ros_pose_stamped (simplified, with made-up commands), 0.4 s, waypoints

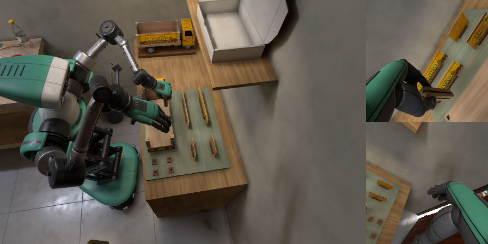R 492 -192 627, 0 0 -100, 100 0 0, 96, tips 15 -12 123, 21 106 124, 4 106 125, -13 107 122, -28 104 102. L 512 159 286, 4 25 -97, -99 13 -1, 8, tips 15 -29 124, 16 -59 126, 6 -45 63, -10 -42 56, -22 -41 51. Base. Camera 594 -563 1275, 1 50 -87, 100 1 2
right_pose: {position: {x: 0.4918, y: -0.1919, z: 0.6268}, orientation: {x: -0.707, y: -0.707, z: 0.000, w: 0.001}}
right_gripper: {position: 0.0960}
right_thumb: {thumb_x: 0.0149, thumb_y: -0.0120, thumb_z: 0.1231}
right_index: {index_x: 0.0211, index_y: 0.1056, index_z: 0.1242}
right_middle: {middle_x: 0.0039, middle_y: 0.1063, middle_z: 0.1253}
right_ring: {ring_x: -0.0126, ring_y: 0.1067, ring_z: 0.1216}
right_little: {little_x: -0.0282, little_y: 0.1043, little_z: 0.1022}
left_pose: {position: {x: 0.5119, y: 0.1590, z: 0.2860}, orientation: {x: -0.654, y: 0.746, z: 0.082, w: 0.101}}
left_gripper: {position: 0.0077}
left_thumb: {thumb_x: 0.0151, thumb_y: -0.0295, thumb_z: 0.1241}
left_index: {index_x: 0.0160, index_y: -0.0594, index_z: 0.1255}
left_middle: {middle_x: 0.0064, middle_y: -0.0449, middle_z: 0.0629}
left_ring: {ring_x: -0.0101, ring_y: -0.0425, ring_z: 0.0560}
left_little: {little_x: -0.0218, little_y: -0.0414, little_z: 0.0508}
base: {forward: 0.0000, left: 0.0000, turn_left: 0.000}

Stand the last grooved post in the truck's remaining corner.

right_pose: {position: {x: 0.4918, y: -0.1919, z: 0.6269}, orientation: {x: -0.707, y: -0.707, z: 0.001, w: 0.001}}
left_pose: {position: {x: 0.5025, y: 0.2519, z: 0.2453}, orientation: {x: -0.738, y: 0.662, z: 0.097, w: 0.088}}
left_gripper: {position: 0.0000}
left_thumb: {thumb_x: 0.0160, thumb_y: -0.0420, thumb_z: 0.1213}
left_index: {index_x: 0.0178, index_y: -0.0474, index_z: 0.1216}
left_middle: {middle_x: 0.0063, middle_y: -0.0449, middle_z: 0.0631}
left_ring: {ring_x: -0.0106, ring_y: -0.0420, ring_z: 0.0565}
left_little: {little_x: -0.0214, little_y: -0.0414, little_z: 0.0508}
